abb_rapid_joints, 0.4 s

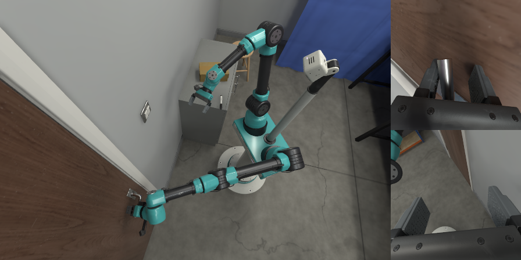R joints -4 -6 125 46 20 107, 464 -239 366, 69 50 -52, 55 -83 -8, 94. L joints -5 83 0 7 52 60, 987 162 184, 70 -39 -60, 56 -23 80, 47. Camera 705 350 1320, -17 -42 -89, -94 35 1
T_ROB_R: MoveAbsJ [-3.9,-6.0,124.9,45.7,20.0,106.8], vmax, fine, tool0;
T_ROB_R: g_MoveTo 94.0;
T_ROB_L: MoveAbsJ [-5.2,83.2,-0.2,7.3,51.6,59.6], vmax, fine, tool0;
T_ROB_L: g_MoveTo 47.0;

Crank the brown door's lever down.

T_ROB_R: MoveAbsJ [-3.8,-6.0,124.9,45.7,20.0,106.8], vmax, fine, tool0;
T_ROB_L: MoveAbsJ [-5.4,83.7,-1.0,5.6,51.4,59.8], vmax, fine, tool0;
T_ROB_L: g_MoveTo 2.0;
